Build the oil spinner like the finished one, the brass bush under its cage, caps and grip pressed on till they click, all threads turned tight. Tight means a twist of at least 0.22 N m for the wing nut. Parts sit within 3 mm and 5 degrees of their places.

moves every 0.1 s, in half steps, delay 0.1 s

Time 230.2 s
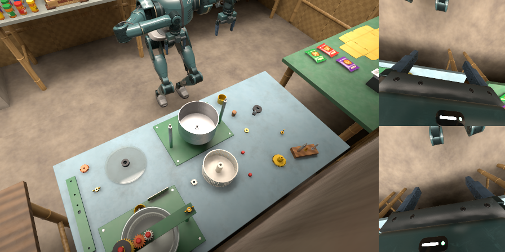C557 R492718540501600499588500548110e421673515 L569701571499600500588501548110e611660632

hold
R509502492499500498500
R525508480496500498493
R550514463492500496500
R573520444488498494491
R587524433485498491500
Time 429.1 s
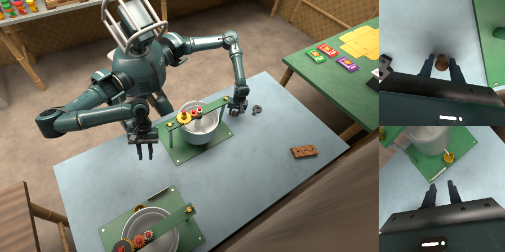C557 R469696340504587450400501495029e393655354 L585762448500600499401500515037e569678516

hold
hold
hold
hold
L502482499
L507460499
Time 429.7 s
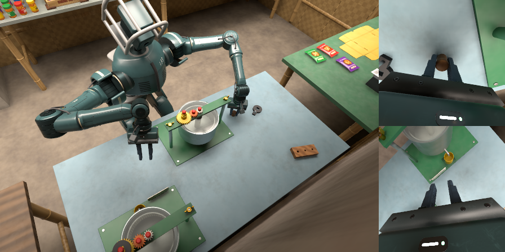C557 R469696340504587450400501495029e393655354 L585762448500600499401500515026e569678516

L534446504500502500500
L565442507500506500500
L582452509501506502500
L589462508502506499500e501486476
L586470508502508499500e502492470
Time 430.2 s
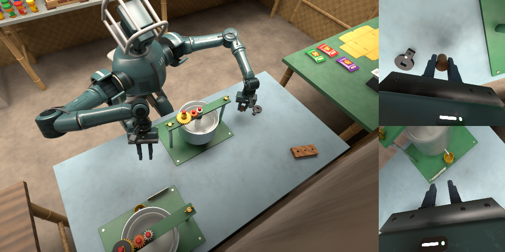C557 R469696340504587450400501495029e393655354 L597749449499600499402499518026e568675516

L576474505
L562490507500504500500
L552506507499504498500
L532522502499504498500
L516530500
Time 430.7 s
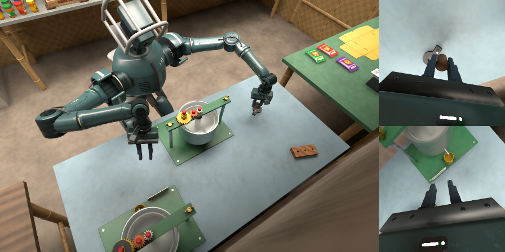C557 R469696340504587450400501495029e393655354 L617744450499600499403500523026e569676508

L504526502
L501518502
L500510500
hold
hold
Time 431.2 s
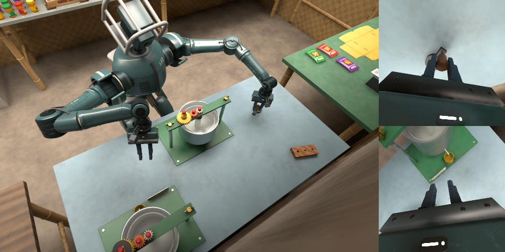C557 R469696340504587450400501495029e393655354 L619750450500600499403500524026e570679506

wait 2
L500502500
L498506501
L498510501
L500512503
L501512502501500502500
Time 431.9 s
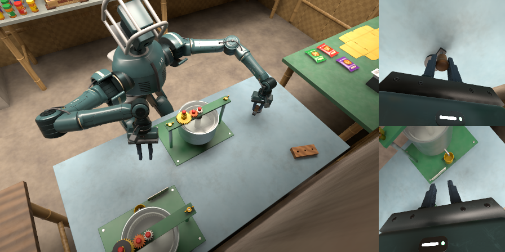C557 R469696340504587450400501495029e393655354 L619752451500600499403500524026e570679506

L500512500
L499512498
L500510500
L500510500
L500512500
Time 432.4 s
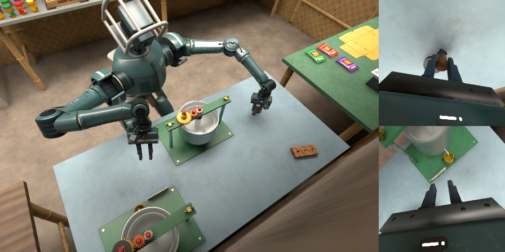C557 R469696340504587450400501495029e393655354 L619755451499600499403499524026e570681505

L500512500
L500510500
L500510500
L500512500
L500512500
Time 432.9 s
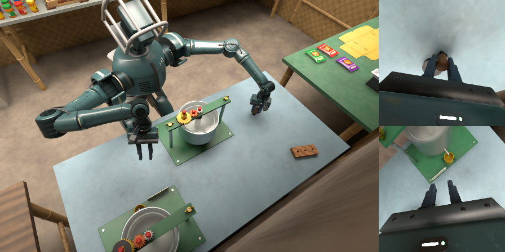C557 R469696340504587450400501495029e393655354 L619758451499600499403499524026e570682505

L500510500
L500516500
L500520500
L500526500
L500528500
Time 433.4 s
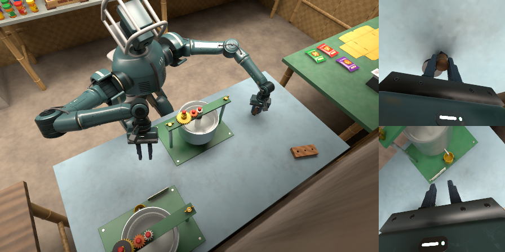C557 R468696341504587450400502495029e393655354 L619759450500600499403500524026e570683504

L498534501
L498538501
L500544503
L504506499500500500500
L501498502501500502500
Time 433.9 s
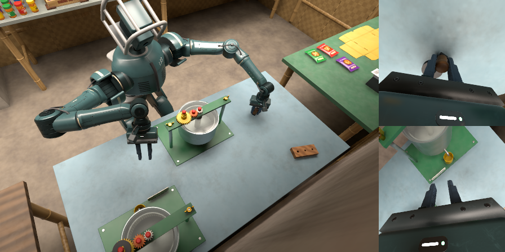C557 R468696341504587450400502495029e393655354 L619760450500600498403500524026e570684504

hold
L497498500
hold
hold
L500498500500500500513
hold
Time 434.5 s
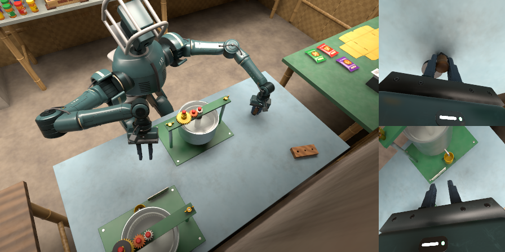C557 R469696340504587450400501495029e393655354 L619760450499600499403500524026e570684504

L498500501
hold
L500500500
hold
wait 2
L500480500
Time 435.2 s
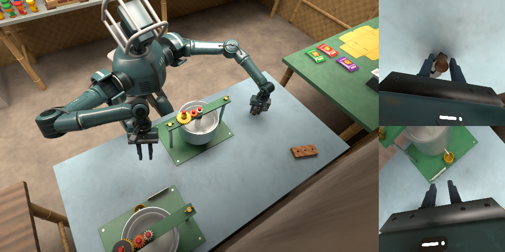C557 R469696340504587450400501495029e393655354 L619759450499600499403500524039e570684504

L501460502502500499510
L508448509
L513446520500500500523
L520454528
L524466532500502500516
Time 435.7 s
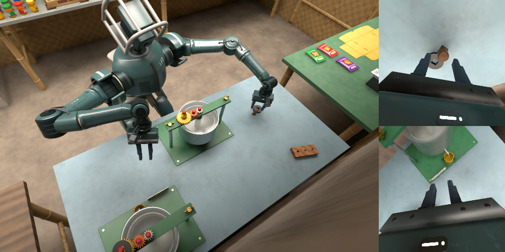C557 R469696340504587450400501495029e393655354 L620749453500600499403500524058e570679507

L522486531
L517504525
L510516515
L504518505
L500512500
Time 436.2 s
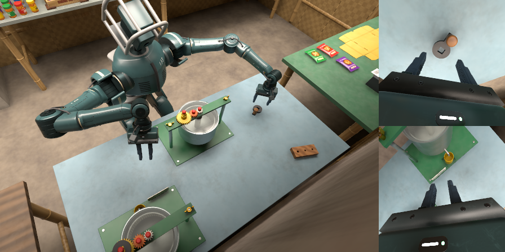C557 R469696340504587450400501495029e393655354 L625746460500600499403500525074e570679509

hold
L500502500
hold
hold
hold
L502510499
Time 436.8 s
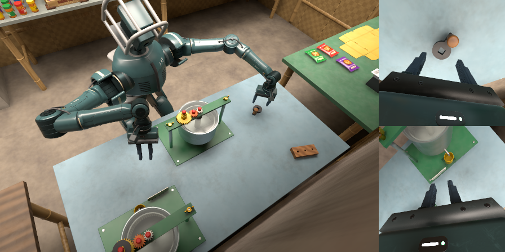C557 R469696340504587450400501495029e393655354 L625748460500600499403500525074e570680509

L503522500500500500497
L501530502
L500532500
L500534500
L500536500500498500496
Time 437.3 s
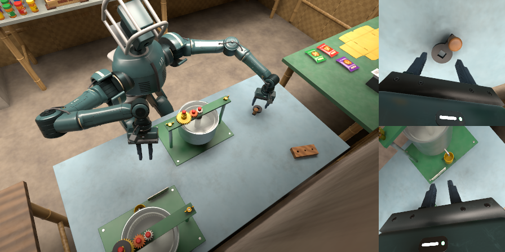C557 R469696340504587450400501495029e393655354 L626755460500600499403500525071e570683508

L500536500
L500532500
L500522500
L502510499
L500504500
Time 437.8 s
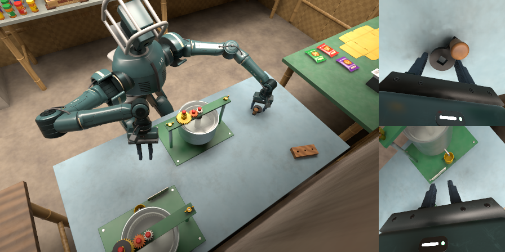C557 R469696340504587450400501495029e393655354 L626763460500600499403500524067e570687506

hold
hold
L500502500500502500460
L500502500500502500460
L500502500500500500460
L500502500500500500490
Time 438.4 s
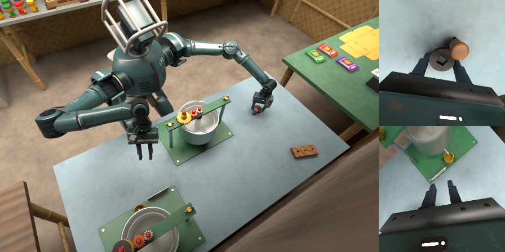C557 R469696340504587450400501495029e393655354 L626763460500600499403500525057e570687506

L500502500500500500490
L500502500500500500490
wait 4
L500480500
L500454500
L500418500e499456511
L500392500
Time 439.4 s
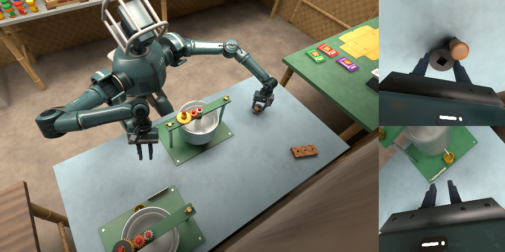C557 R469696340504587450400501495029e393655354 L626758460500600499403500525056e570685508

L500380500
L499378498
L497376497
L489378493
L465386482500502500500
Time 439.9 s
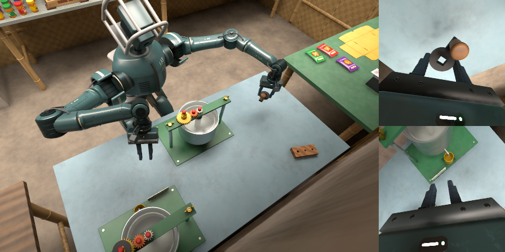C557 R469696340504587450400501495029e393655354 L625726460500600499403500525056e568671510

L441404468500506500500
L417432454500508500500e487460513
L401456447501510502500e488466510
L394468444500510503500e491476505
L392472443498510501500e492478496
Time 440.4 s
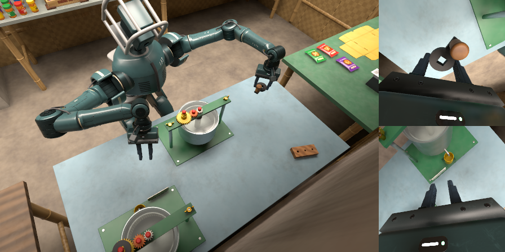C557 R469696340504587450400501495029e393655354 L607702450500600499405501531056e565660512

L392472443498510501500e492476486
R500500500 L391474441500510503500e491474476
L391474441501510502500
L391472441500510500500
L391474441498510501500
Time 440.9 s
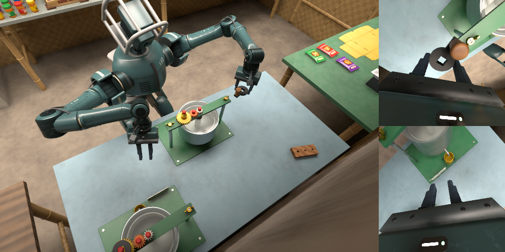C557 R469696340504587450400501495029e393655354 L576695435500600500408500540056e562653508

L391472441498510501500
L392472443498510501500e475464443
L392472443500510503500e470462440
L395472443501510502500e467466434
L394472442500510500500e462470430
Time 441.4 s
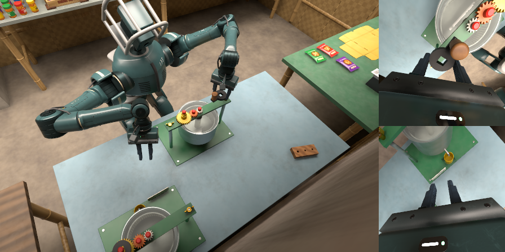C557 R469696340504587450400501495029e393655354 L546687419500600500413500549056e556644493

L395474443498510501500e456472433
L401476447498508501500
L411476453500508500500
L421482459500508500500
L433498464498506501500
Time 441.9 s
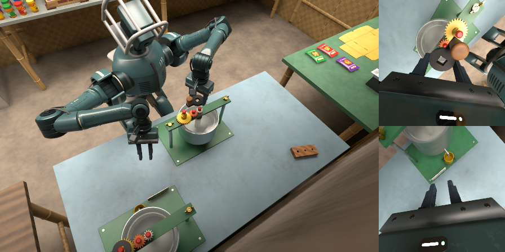C557 R469696340504587450400501495029e393655354 L518680405500600501417499556056e544636475

L446516471498506501500
L468528482
L487534493
L496530498
L500520500
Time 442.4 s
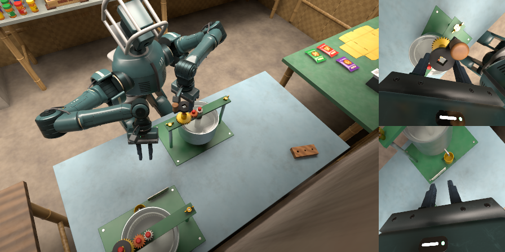C557 R469696340504587450400501495029e393655354 L505685399500600500420499560056e538637466

L500510500
hold
hold
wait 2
L501502502
L501506502
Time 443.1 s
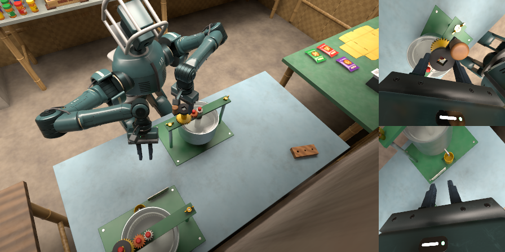C557 R469696340504587450400501495029e393655354 L505688399499600500420499560056e539638466

L501510502
L501510502e500498503
L501510502
L501510502
L500512500
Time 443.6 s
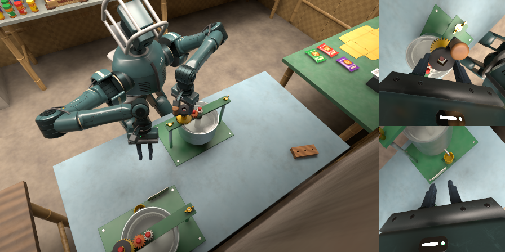C557 R469696340504587450400501495029e393655354 L505690399499600500420499560056e540638466

L500512500
L500510500
L500510500
L500510500
L500512500
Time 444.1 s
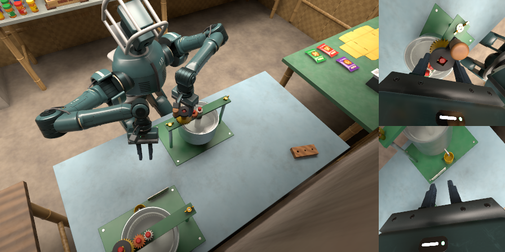C557 R469696340504587450400501495029e393655354 L506693399500600500420499559056e541639466

L500512500
L500510500
L500510500
L500510500
L499506498
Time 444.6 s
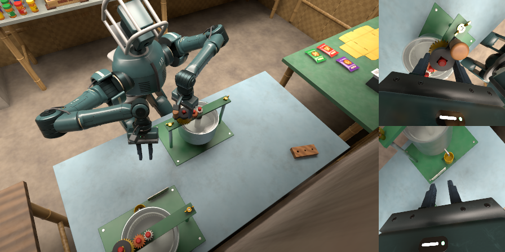C557 R469696340504587450400501495029e393655354 L505697399499600500420499559056e541640465

L497504500
L497504500
L499504498
L500506500
hold
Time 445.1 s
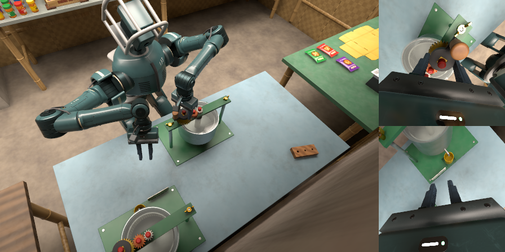C557 R469696340504587450400501495029e393655354 L505698399500600500420499559056e541641465

L500502500
hold
hold
L500502500500500500513
hold
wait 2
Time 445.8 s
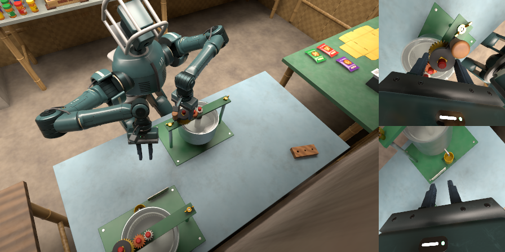C557 R469696340504587450400501495029e393655354 L505698399500600500420499559067e541641465

hold
hold
L500478500
L500456500500500500496
L500438500500504500500
L500436500500510500483
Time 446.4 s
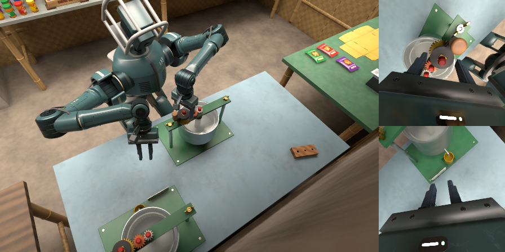C557 R469696340504587450400501495029e393655354 L505694399499600500420499559066e541640465

L504462502500524500500
L507488502500536500477e504500502
L508500504500538500500
L505504503500536500490
L504514502500528500500
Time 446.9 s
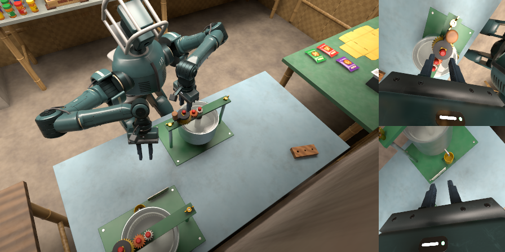C557 R469696340504587450400501495029e393655354 L506685399499600500437500577034e540638466

L504522502500516500500
L501516502
hold
hold
hold
hold
